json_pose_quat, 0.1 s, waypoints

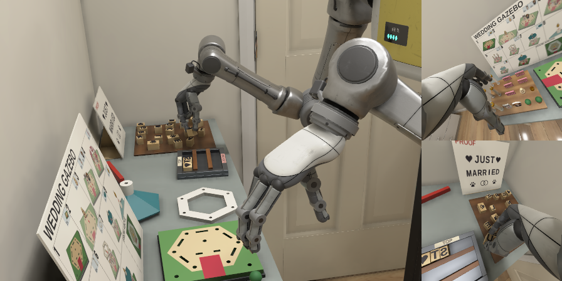R 401 -542 81, 7 33 -94, 37 -89 -28, 9, tips 16 33 134, 17 68 136, 7 48 68, -11 46 60. L 551 200 218, 0 0 -100, -100 0 0, 104, tips 9 10 133, 25 -112 135, 6 -113 135, -11 -113 131. Base. Camera 866 688 596, -36 -84 -39, -91 41 -5
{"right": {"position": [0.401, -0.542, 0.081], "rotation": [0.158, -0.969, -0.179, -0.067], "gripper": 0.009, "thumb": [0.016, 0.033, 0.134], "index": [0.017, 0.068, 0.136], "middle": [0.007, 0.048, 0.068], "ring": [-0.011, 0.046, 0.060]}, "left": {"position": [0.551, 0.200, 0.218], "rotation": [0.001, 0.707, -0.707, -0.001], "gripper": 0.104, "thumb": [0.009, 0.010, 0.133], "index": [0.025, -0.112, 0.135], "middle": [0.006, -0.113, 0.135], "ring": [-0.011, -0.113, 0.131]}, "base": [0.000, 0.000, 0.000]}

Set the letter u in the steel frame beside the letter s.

{"right": {"position": [0.421, -0.516, 0.080], "rotation": [0.135, -0.935, -0.324, -0.058], "gripper": 0.000, "thumb": [0.017, 0.045, 0.131], "index": [0.019, 0.056, 0.133], "ring": [-0.011, 0.045, 0.061]}, "left": {"position": [0.552, 0.199, 0.218]}}
